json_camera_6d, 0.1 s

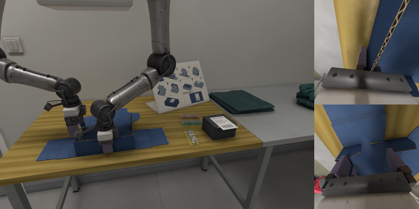R -348 95 759, 1 92 40, -20 -39 90, 94. L -204 183 727, 0 92 40, -21 -39 90, 7. Base. Camera 480, -1 -92 -40
{"right": {"position": [-0.348, 0.095, 0.759], "rotation": [-0.979, 0.089, -0.184, -0.204, -0.385, 0.900], "gripper": 0.094}, "left": {"position": [-0.204, 0.183, 0.727], "rotation": [-0.978, 0.083, -0.190, -0.207, -0.387, 0.898], "gripper": 0.007}, "base": [0.000, 0.000, 0.000]}

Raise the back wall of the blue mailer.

{"right": {"position": [-0.357, 0.076, 0.790], "rotation": [-0.979, 0.089, -0.185, -0.205, -0.392, 0.897], "gripper": 0.094}, "left": {"position": [-0.204, 0.189, 0.732], "rotation": [-0.978, 0.090, -0.187, -0.207, -0.391, 0.897], "gripper": 0.004}, "base": [0.000, 0.000, 0.000]}
